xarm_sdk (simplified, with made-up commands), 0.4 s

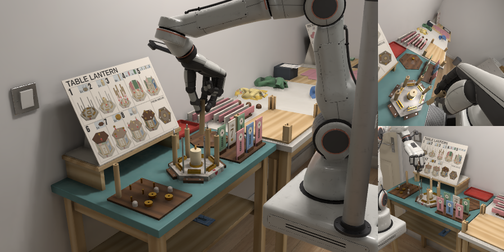R 481 55 266, 1 1 -100, -17 -99 -2, 6, tips 21 52 176, 34 78 178, 9 82 178, -13 56 88, -28 54 80. Base. Camera -337 1160 720, 58 -73 -35, -79 -61 -3
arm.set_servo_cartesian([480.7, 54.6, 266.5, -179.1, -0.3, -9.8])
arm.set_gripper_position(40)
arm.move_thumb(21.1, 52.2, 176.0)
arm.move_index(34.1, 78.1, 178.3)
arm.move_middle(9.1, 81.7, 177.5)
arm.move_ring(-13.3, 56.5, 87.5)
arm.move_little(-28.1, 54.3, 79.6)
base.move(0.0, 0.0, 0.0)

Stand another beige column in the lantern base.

arm.set_servo_cartesian([478.9, 48.1, 263.8, -180.1, 0.0, -9.9])
arm.set_gripper_position(0)
arm.move_thumb(23.0, 62.3, 173.8)
arm.move_index(33.0, 73.4, 176.8)
arm.move_middle(8.9, 77.4, 175.7)
arm.move_ring(-13.7, 56.9, 87.4)
arm.move_little(-27.2, 54.5, 79.7)
